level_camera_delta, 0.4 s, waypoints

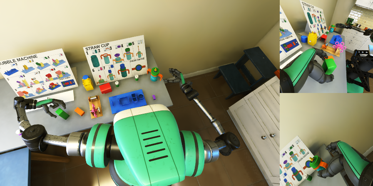R 206 925 596, -89 24 40, 41 1 91, 81, tips 15 -1 124, 21 95 125, 4 95 125, -13 95 122, -27 93 108. L -522 958 334, 63 61 -47, -61 2 -79, 61, tips 15 -9 124, 23 -85 125, 7 -85 125, -10 -40 62, -21 -39 56. Base. Camera 1849, 0 90 44, 100 0 0

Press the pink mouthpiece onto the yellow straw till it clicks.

R500500500500500500501t500500500i500500500m500500500r500500500l499503499 L500498499508500512501t500500500i500500500m500500500r500500504l500500502 B500500500
